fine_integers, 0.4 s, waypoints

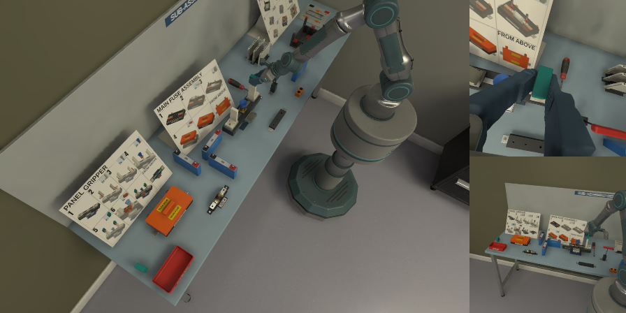R 536 367 232, 61 19 -77, 29 -96 -1, 19. Base. Camera -131 1174 1334, 32 -35 -88, -66 -75 6
53576,36726,23243,-28248,-4200,-10258,1878,0,0,0

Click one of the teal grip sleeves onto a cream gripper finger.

53582,36639,22209,-28431,-4113,-10021,0,2,-8,-1
